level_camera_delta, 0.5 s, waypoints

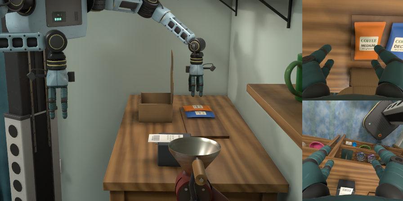R -294 348 1242, 0 100 0, -19 0 98, 88, tips 19 -53 131, 19 52 131, -19 52 131, -19 -52 131. L 214 432 1878, 0 100 1, 3 1 -100, 87, tips 19 52 131, 19 -52 131, -19 -52 131, -19 52 131. Base. Camera 524, 0 25 97, 100 0 0

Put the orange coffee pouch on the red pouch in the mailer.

R500500500500500500501t500499500i500500500m500500500r500499500 L506506451499498500501t500500500i500500500m500500500r500500500 B500500500
